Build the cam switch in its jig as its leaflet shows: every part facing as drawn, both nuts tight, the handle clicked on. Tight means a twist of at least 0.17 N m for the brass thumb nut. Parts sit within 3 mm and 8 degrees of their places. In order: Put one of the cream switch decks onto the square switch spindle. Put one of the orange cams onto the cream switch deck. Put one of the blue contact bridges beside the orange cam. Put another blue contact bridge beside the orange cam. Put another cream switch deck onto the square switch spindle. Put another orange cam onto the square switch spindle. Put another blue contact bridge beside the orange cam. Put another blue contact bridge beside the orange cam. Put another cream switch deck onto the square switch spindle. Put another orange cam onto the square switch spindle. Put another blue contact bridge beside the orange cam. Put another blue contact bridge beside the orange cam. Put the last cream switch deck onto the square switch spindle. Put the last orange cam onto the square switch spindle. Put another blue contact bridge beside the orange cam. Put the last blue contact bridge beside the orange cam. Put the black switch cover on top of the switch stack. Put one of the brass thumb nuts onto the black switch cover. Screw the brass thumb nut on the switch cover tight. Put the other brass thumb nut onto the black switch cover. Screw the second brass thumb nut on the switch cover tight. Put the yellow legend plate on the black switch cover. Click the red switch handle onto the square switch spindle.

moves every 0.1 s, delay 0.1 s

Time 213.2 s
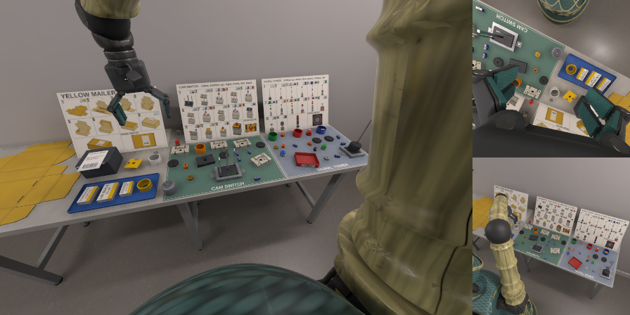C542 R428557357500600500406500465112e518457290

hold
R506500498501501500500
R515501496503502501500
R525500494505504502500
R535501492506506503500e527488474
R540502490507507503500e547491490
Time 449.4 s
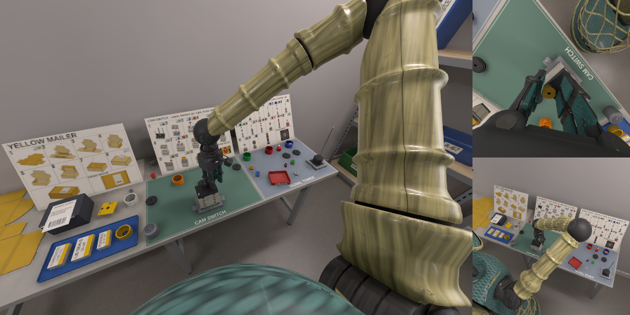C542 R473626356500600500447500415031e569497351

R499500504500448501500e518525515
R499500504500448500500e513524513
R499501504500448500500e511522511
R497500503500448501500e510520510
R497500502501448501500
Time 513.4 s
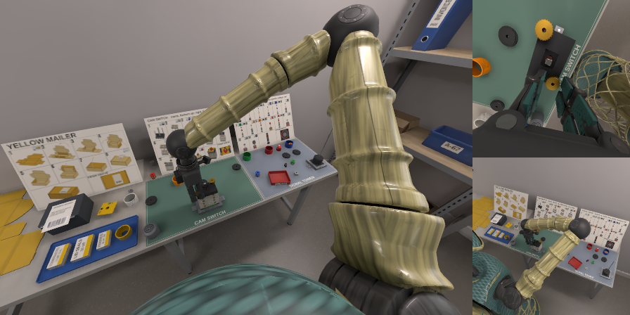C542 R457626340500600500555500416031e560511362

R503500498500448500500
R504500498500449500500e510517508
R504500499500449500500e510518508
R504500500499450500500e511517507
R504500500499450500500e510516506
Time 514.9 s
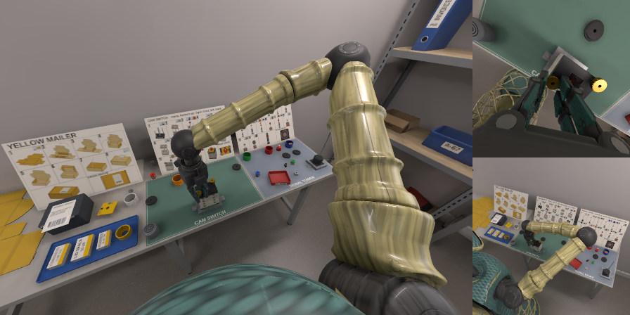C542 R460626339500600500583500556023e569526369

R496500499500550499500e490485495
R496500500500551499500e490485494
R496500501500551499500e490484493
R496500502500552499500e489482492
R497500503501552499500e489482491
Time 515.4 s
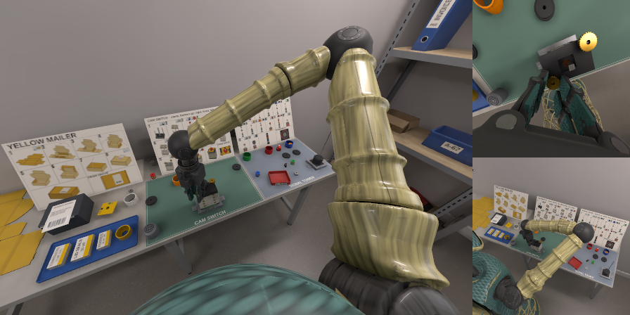C542 R458626339500600500593500463023e564518365

R497500504501552499500
R498500504500552499500e490481490
R499500505500553500500e491482490
R500500505500554499500e490479488
R500500505501554499500e488478486
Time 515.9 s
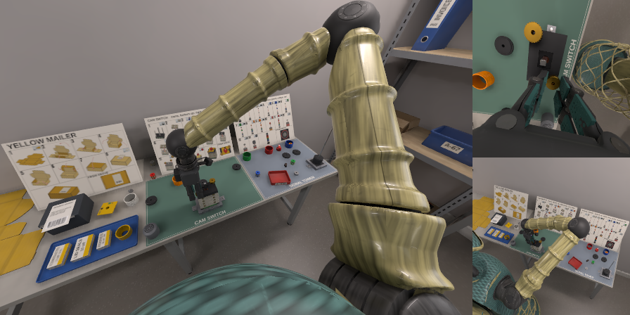C542 R456626341500600500519500402023e559508360

R501500505501554499500e488477484
R502500505501555499500e488475483
R503500504501550499514e487476482
R501500501501512500508e496493495
R499500498500469500500
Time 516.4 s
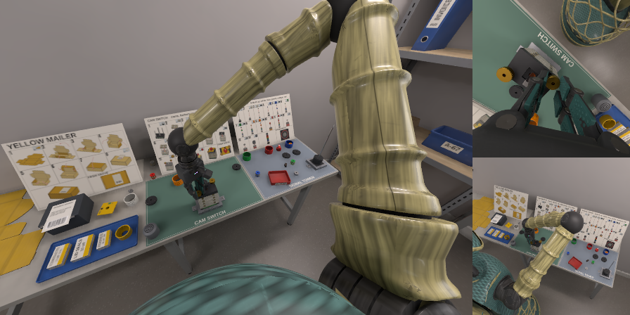C542 R457626343500600500426500433023e552496352

R498500497500450500500e510522516
R498500496500446500500
R499500495500445500500e510523515
R500500495500446500500e511523515
R501501495500447501500e510521512
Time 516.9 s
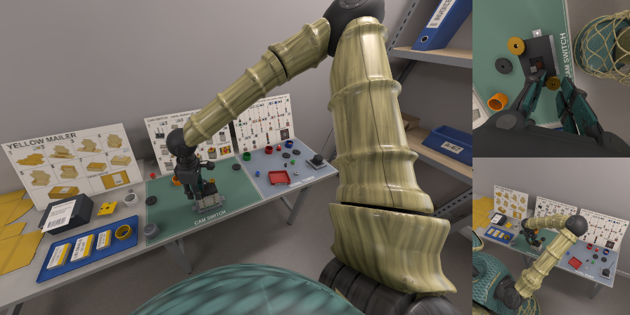C542 R457626341501600500501500400031e557506359

R501500495500448501500e510519510
R502500496500448500500e510519510
R503500497500448500500e510518509
R504500498500448501500
R504500498500449501500e510516507
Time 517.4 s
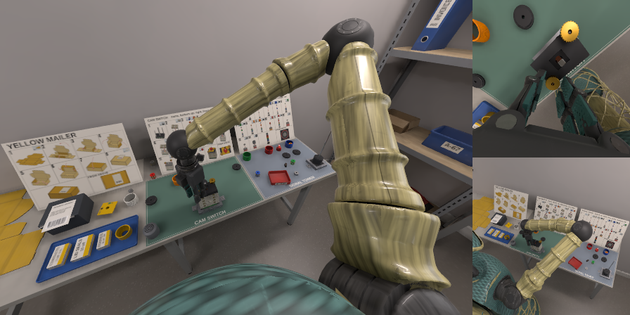C542 R458626339500600500585500448031e563516365

R504500499500449500500e510518508
R504501500500449500500e509517507
R504500501500450500500e509515505
R504500501500451500500e509514505
R503500502500450500500e508514505
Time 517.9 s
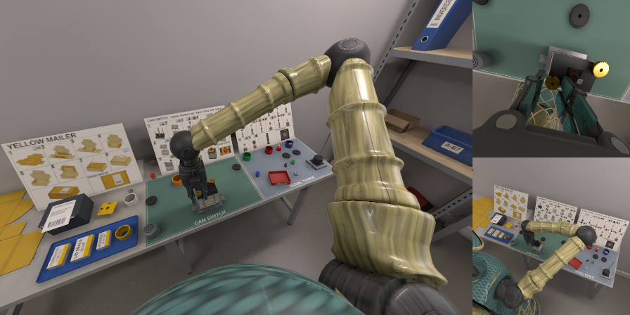C542 R460626339500600500591500541031e568525368

R502501503500450500500
R502500503499455500500e507512503
R501499502500472500500
R500500501500490500500
hold
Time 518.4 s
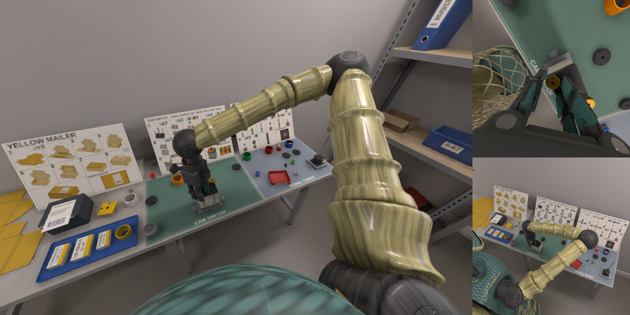C542 R461626340500600500532500595031e572531370

hold
R499500498500522500488e498495499
R498499496500543500500
R497499495500549500500e493488496
R496499496500549499500e491487496
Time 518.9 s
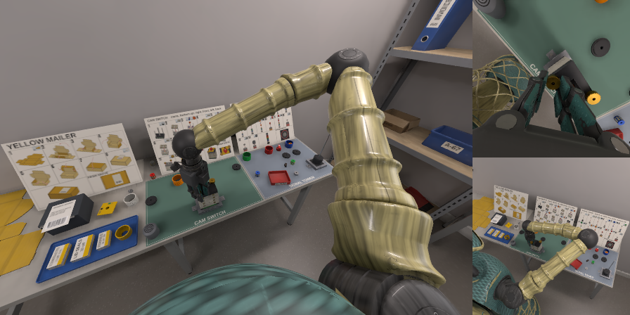C542 R461626340500600500560500580023e570529369

R496499498500550500500e492485495
R496499499501550500495e492485495
R496498499500551499500e491485494
R496498500500552499500e492484494
R496499501501551500500e491483493
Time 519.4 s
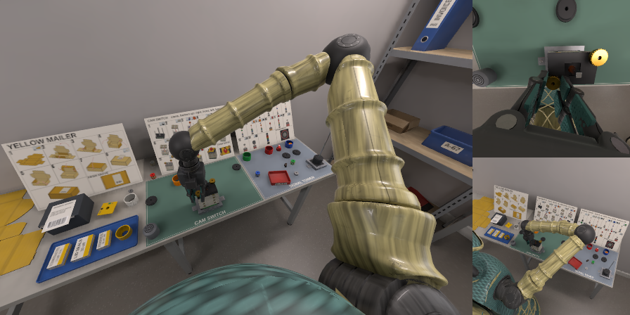C542 R459626339500600500600500498023e566522367

R496499502501552500500e490481492
R497499502500553499500e490482491
R497499503500553499500
R498499504500553500500e491481490
R499498504500553500500e492482490
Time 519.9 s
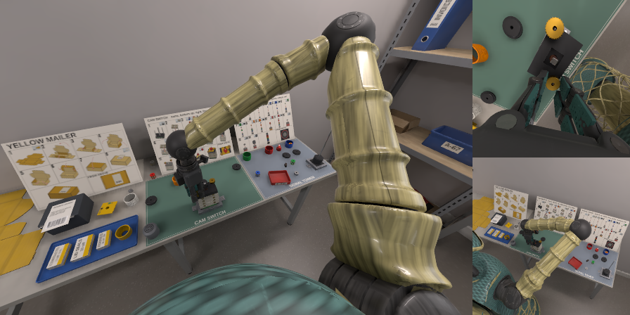C542 R457626340500600500552500415023e560511362

R500499504500554499500e491480488
R500499504500554499500e490479486
R500498504500555500500e489477484
R501498505500556500500e489475483
R501499504500550500500e489478484
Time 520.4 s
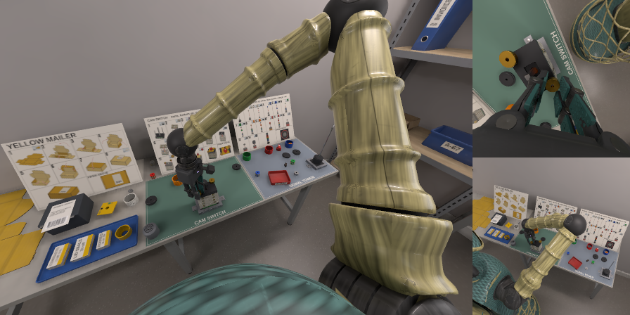C542 R457626342500600500454500411023e555500356

R500500502500529500500e493487490
hold
hold
R498501501500497501515
R497501500501480501509e505511508
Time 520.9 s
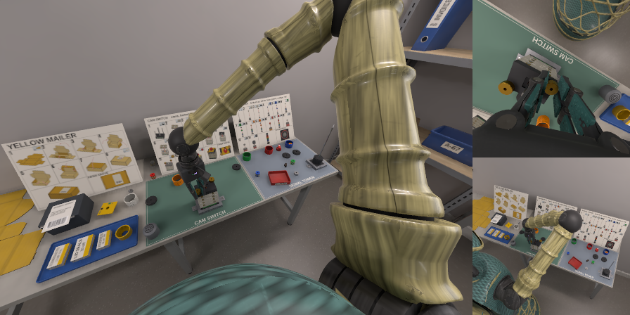C542 R458626343501600500419500442021e551494351

R496502500501462501500
R497502498500455501500e510522516
R498500496500454500500
R499500496500454500500e509520513
R499500495500454500500e510521513
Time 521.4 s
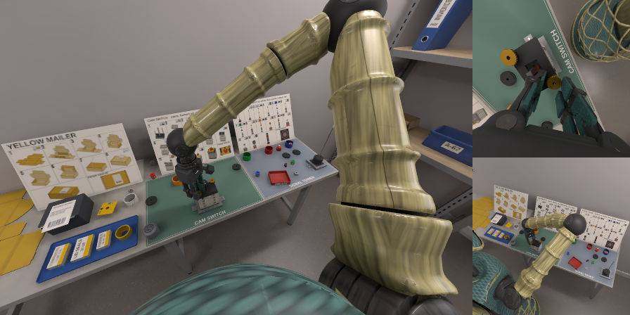C542 R456626342500600500470500405030e555502357

R500500496500454500500e509519512
R501500496500454500500e508517510
R501500495499454500500e510517510
R502501497499454501500e509516508
R504501500500454501500e511516508
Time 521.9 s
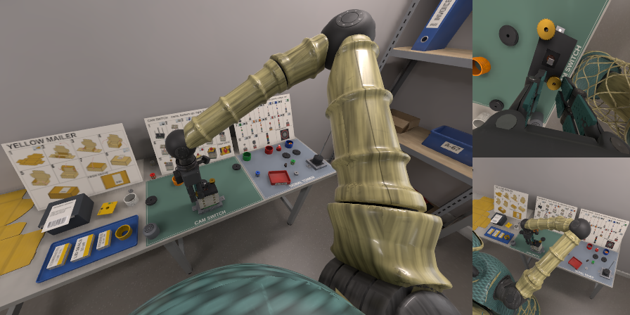C542 R456626340501600500555500417030e560513363

R505500502500455500500e511516507
R503500503500454500500e510516507
R502500504500457500500
R501500503500474500500
R500500501500492500500
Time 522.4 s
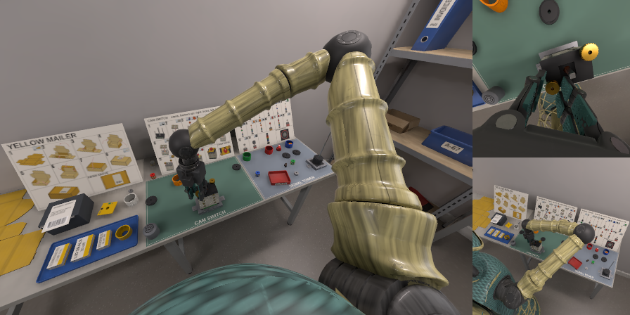C542 R458626341500600500599500488030e566521367

R500500499500499500500
hold
R500500500500500500487
hold
hold
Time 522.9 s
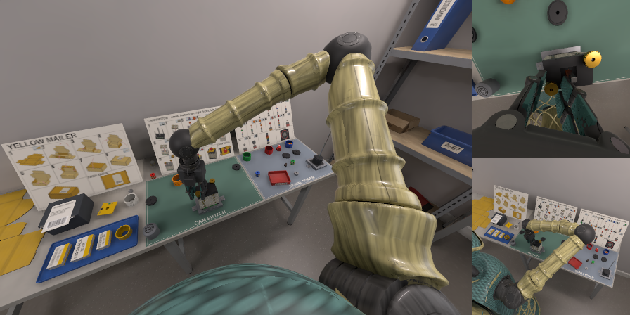C542 R459627341500600500600500496029e566522367

hold
R499499500500502500500e501503501
R499499500500511500495
R500499500500521500500
R500500500500526500500e499493497
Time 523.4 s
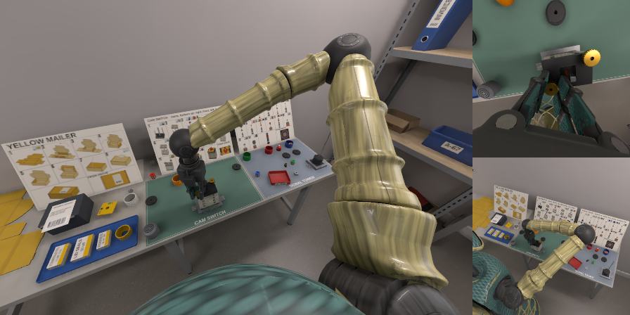C542 R458626341500600500599500489021e566522367

R500499500500525499500
R500499500500518500500
R500500500500500500500
hold
hold
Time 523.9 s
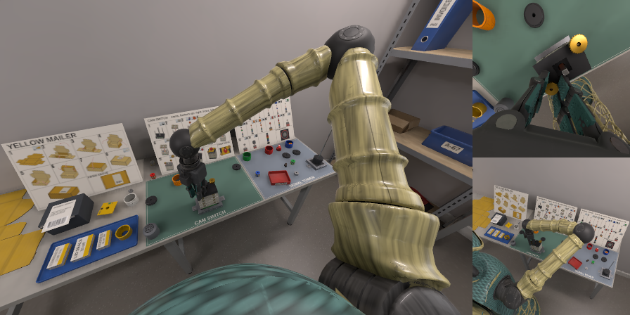C542 R459627341500600500591500460020e565519366

hold
hold
R500499500500501500500
R500499500500509500500
R500498499501518500500e500495498
R500498499501522500500
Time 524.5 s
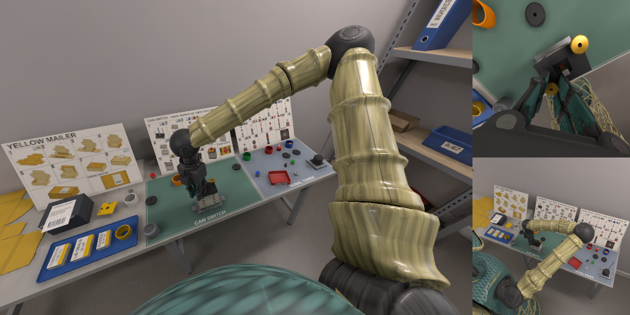C542 R459626341500600499590500457020e565518365

R500498499500521500500
R500500499500499500500
hold
hold
hold
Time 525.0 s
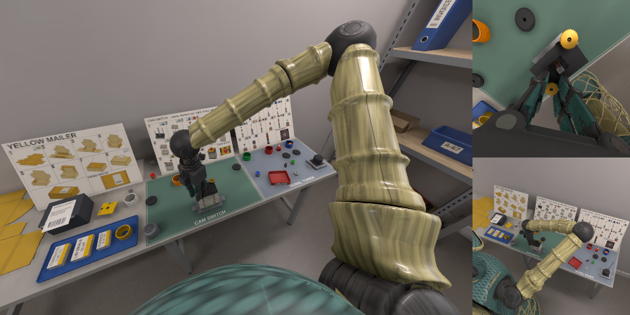C542 R459627341500600501582500443020e564516365

hold
R500499500500500500514
R500499500500500500510e502503501
hold
hold
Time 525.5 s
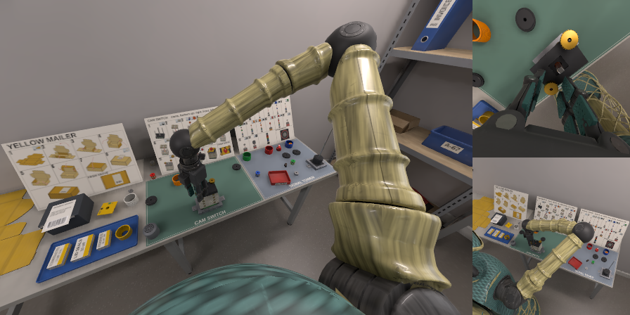C542 R459626341500600500582500443030e565517365

R499500500
hold
hold
R500490500
R500478500
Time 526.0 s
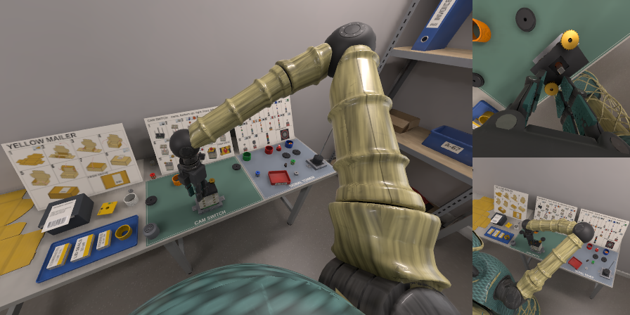C542 R459626341500600500582500443030e565517365

R497469499500499500500e507489493
R492467499500498500540e502489493
R480478498499496500540e486492497
R467491496499493499540e468497503
R454501496500490499525e452502507
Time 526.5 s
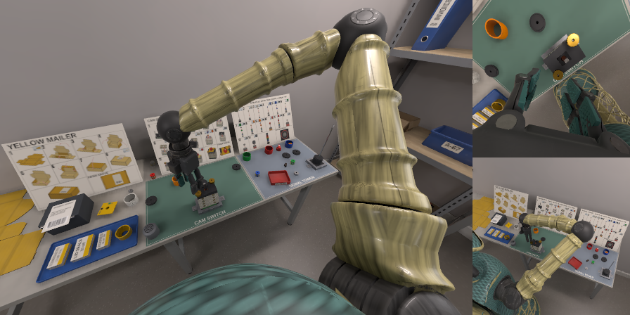C542 R452612341500600500585500447064e564511362

R445506495500488500500e442506507
R442508494500487501500e440509505
R441508494501487501500e442512504
R441508494501487501500e443514502
R441508494500487501500e444515499
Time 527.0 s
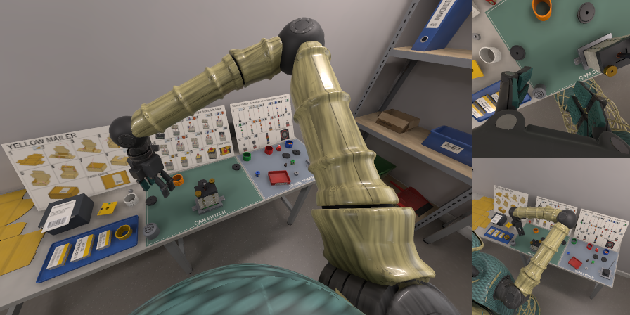C542 R422615338501600500595499469076e534515365

R441509494500487501500e446517496
R441509494501486501500e446519494
R441508495501487501500e448519492
R441508495500487501500e449520490
R442508494500487502500e451521488
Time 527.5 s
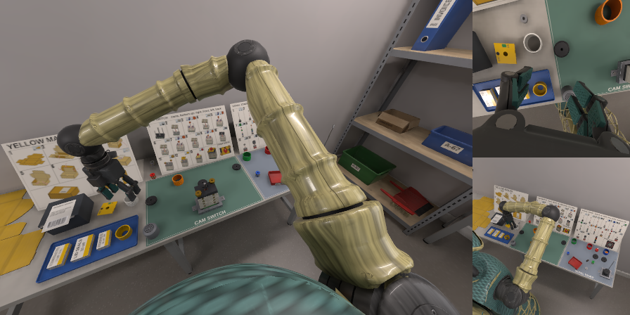C542 R390619335501600500600499493076e503525363

R445508494501488502500e453520485
R453507496501489501500e459518485
R461505497501491501500e468516487
R472504498501494501500
R482503499501496501500
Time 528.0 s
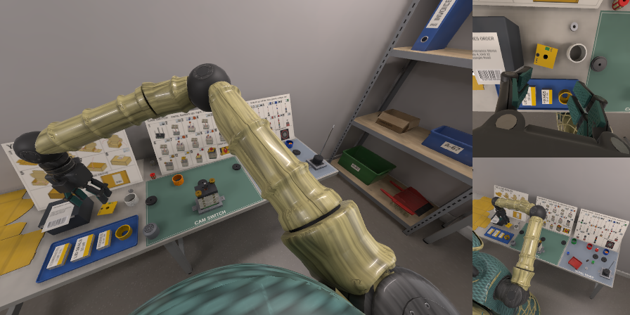C542 R364623332501600500599499514076e479536355

R491501500
hold
R500500500500500501500
hold
hold
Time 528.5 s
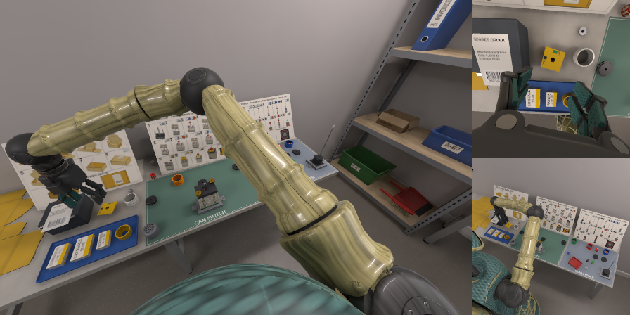C542 R360623332500600500599500517076e475537353

hold
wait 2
R500501502500507500500
R499503503500516500500
R498506504500526500500e497497497
R498508506500534500500e497497497
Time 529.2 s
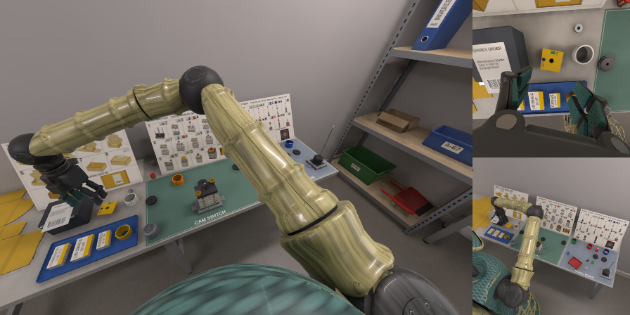C542 R360625333500600500600500500076e475536353

R497509508500539500500e496495495
R497509508500542500500e494494493
R497510507500543500500e494493492
R497510508501543500500e494493492
R498509508500541500500e494494493
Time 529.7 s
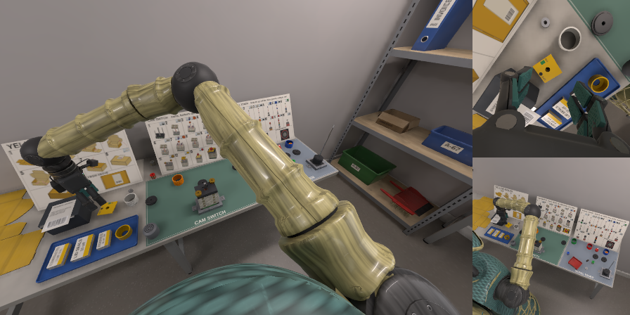C542 R358630337500600500571500429076e472534350

R498509506500537500500e494495493
R498511505500530500500
R499514504500523500500
R499515503500514500500
R500514501500506500500
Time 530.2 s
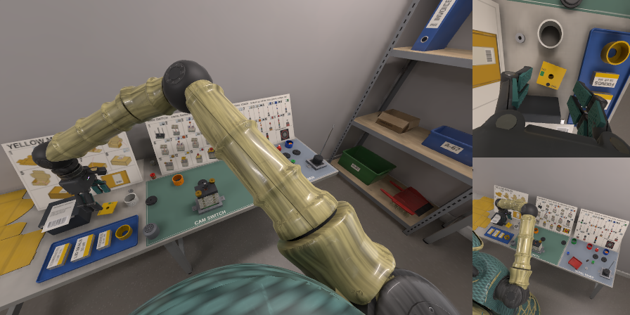C542 R357637340500600500520500402076e468532346

R500509500501502500500
hold
R500500499500500500500
hold
hold
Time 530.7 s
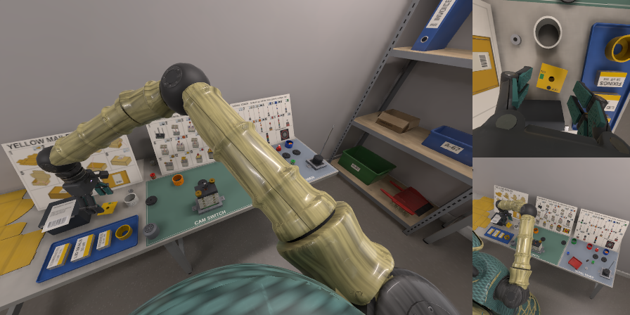C542 R357640340500600500516500401076e467534346

R500499500
hold
hold
hold
R500507500500500500492
R500514499500499500500e499510503
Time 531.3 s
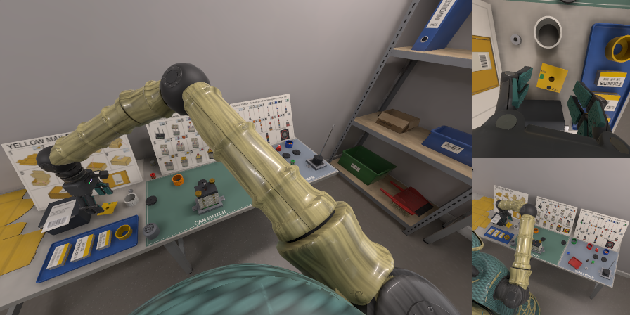C542 R357640340500600500516500401076e467534346

R500517499
R501517500
R501515499
R500512499
hold
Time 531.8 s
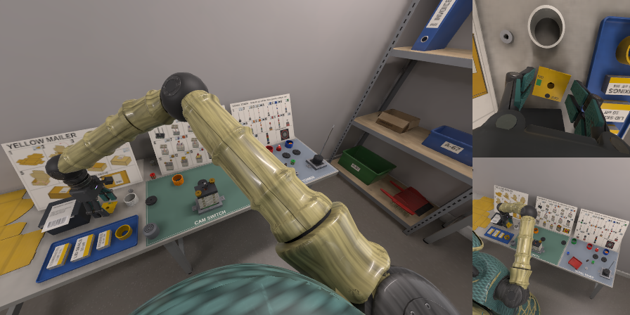C542 R357649340500600500517500401068e465538346

R500501501
R500499500500500500478
R500500500
hold
hold
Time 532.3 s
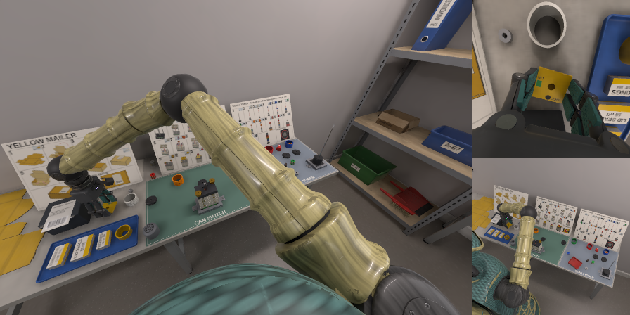C542 R357650340500600500517500401057e465539346

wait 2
R500490500
R501478500e506488500
R501463500e510481500
R503453500500501500500e512476499
R511449502500506500500e520467499
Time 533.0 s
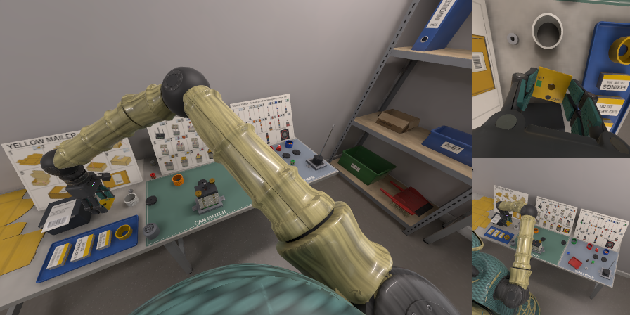C542 R357641340500600500517500401057e467534346

R523451503499511500500e528463501
R538461506499516500500e537462505
R550474508499521499500e543462506
R556485508499524499500e545464505
R558490508499525499500e546466503
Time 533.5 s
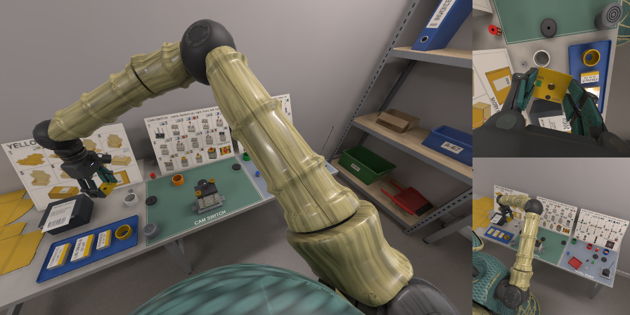C542 R373618342499600500493500400057e484514347

R559491509500525499500e546468500
R560491509499525499500e546470497
R560492508499526499500e546471495
R558492508499526499500e544472492
R558492509499525499500e544473490
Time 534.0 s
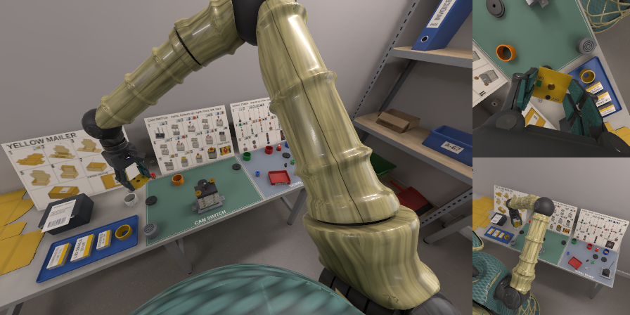C542 R405613347499600500448500415057e510496346

R558491509500525499500e544475488
R557492508500525499500e542477486
R552493507499523499500e538480485
R543495506499518499500e531485488
R534499505500515499500e523490491
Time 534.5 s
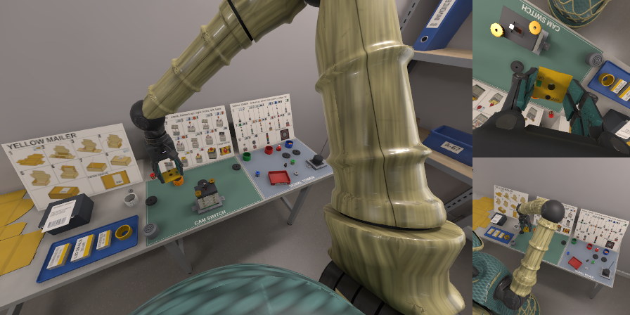C542 R436609351499600500415499447057e534482339

R521506503500509499500e510496495
R510510502500504499500e500500499
R503508501500502499500
hold
hold
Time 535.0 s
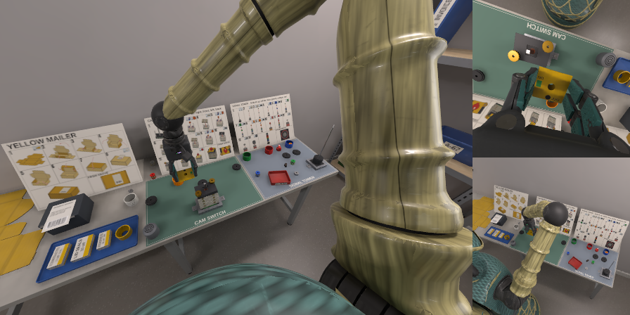C542 R447611353500600500408500461057e540480337

hold
hold
hold
hold
R510499497
R522499495
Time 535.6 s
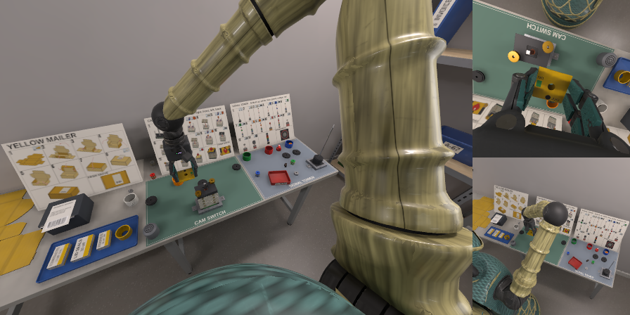C542 R447611352500600500408500461057e540480337

R532499493500499500500e528496495
R535500493e531497495
R529503495
R518508496
R508513498
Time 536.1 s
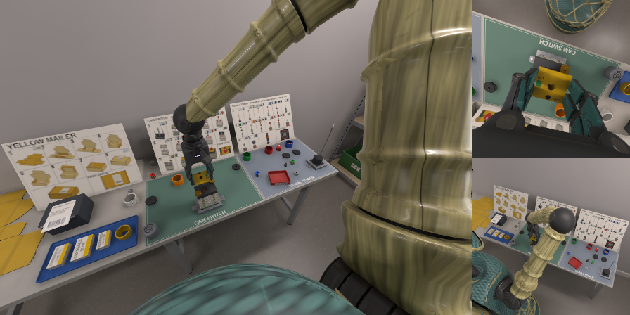C542 R463612349499600500408499460057e553477333

R502517499
R500517500
R500515500e491505507
R500509499
R500503499
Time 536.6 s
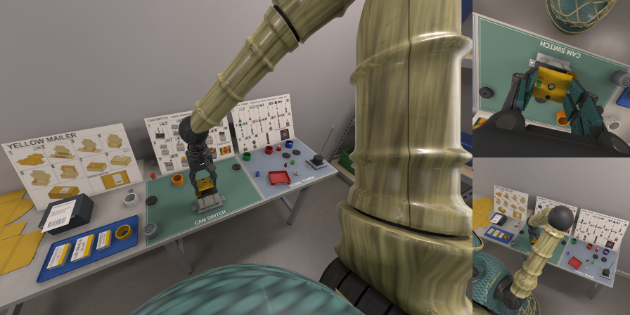C542 R464621349500600500408500460057e550479336

hold
hold
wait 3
R499501500
R499502500
R500504500
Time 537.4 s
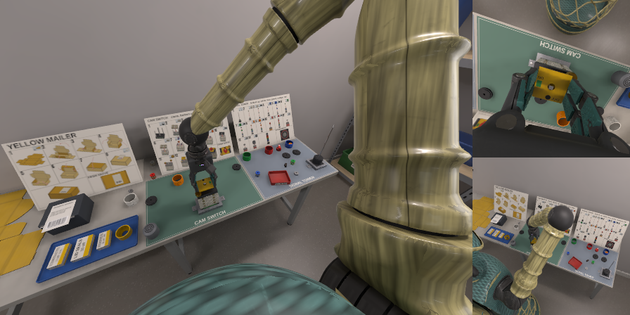C542 R464621349500600500408500460057e549479336

R500505500
hold
hold
hold
hold
R500501500
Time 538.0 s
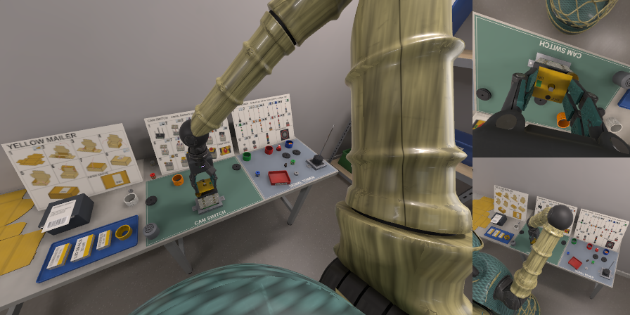C542 R464623349500600500408500460057e548480337

hold
R500501500
hold
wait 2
R500500500500500500514
R500500500500500500511
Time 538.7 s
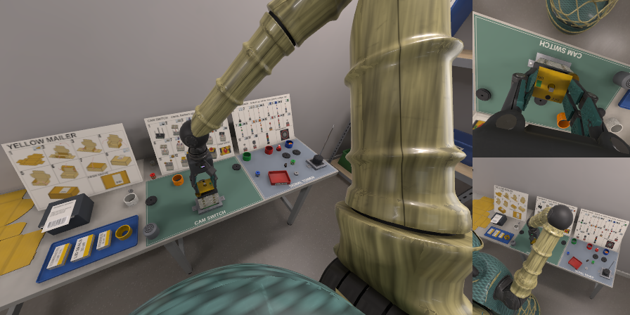C542 R464623349500600500408500460057e547480337

hold
hold
hold
hold
hold
hold
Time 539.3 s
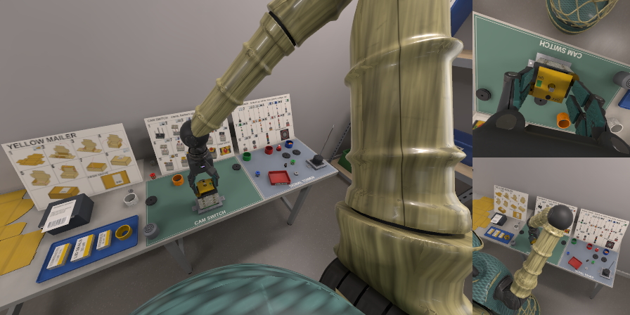C542 R464623349500600500408500460069e548480337

hold
R500490499
R500480500
R502472503e522495492
R507471507500501500464e527497493
